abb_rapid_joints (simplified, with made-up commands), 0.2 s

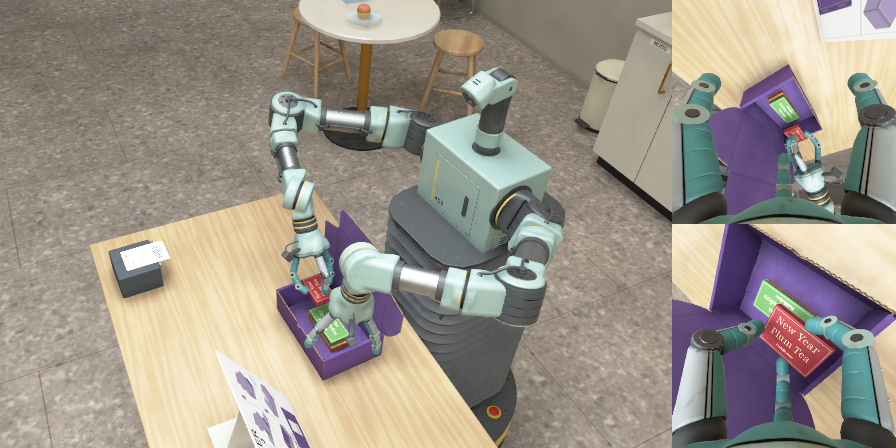R joints 99 37 -106 112 -93 57 -32, 460 -43 919, 2 50 -87, -5 -86 -50, 55, tips 0 -34 146, 32 17 147, -32 17 147. L joints 115 38 -107 89 -91 96 17, 532 178 1032, 0 -21 -98, 100 -4 0, 142, tips 0 82 146, 71 -41 147, -71 -41 146. Torso joints 317. Base. Camera 1046 907 2127, -41 -62 -67, -85 52 4
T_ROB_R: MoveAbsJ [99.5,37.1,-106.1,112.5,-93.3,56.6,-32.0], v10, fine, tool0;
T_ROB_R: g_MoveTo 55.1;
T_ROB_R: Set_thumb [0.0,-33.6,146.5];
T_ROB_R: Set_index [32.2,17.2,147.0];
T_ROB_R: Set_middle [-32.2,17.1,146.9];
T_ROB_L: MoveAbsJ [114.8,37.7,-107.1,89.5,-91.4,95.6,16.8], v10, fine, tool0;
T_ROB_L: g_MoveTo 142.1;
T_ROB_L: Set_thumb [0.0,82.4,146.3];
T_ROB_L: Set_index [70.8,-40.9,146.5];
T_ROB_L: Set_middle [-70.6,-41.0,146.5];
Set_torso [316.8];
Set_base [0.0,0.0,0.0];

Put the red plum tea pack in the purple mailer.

T_ROB_R: MoveAbsJ [96.3,28.1,-105.8,108.7,-97.8,53.7,-24.4], v300, fine, tool0;
T_ROB_R: g_MoveTo 40.1;
T_ROB_R: Set_thumb [0.0,-33.9,146.5];
T_ROB_R: Set_index [6.7,14.2,139.0];
T_ROB_R: Set_middle [-6.8,14.1,139.4];
T_ROB_L: Set_thumb [0.0,81.9,146.5];
T_ROB_L: Set_index [70.7,-41.0,146.8];
T_ROB_L: Set_middle [-70.5,-41.1,146.8];
Set_base [0.0,-0.1,0.0];
